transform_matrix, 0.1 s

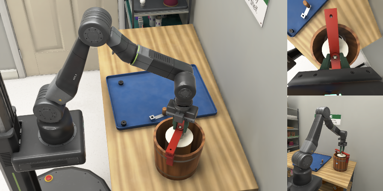R 555 -171 1035, 0 0 -100, 86 -51 0, 30. Base. Camera 255 -1119 2204, 11 69 -71, 99 -15 1
matrix: 0.511 0.860 -0.001 0.555 0.860 -0.511 0.002 -0.171 0.001 -0.002 -1.000 1.035; gripper: 0.030
base: 0.000 0.000 0.000

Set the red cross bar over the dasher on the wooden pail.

matrix: 0.511 0.860 -0.001 0.555 0.860 -0.511 0.001 -0.171 0.001 -0.001 -1.000 1.030; gripper: 0.020
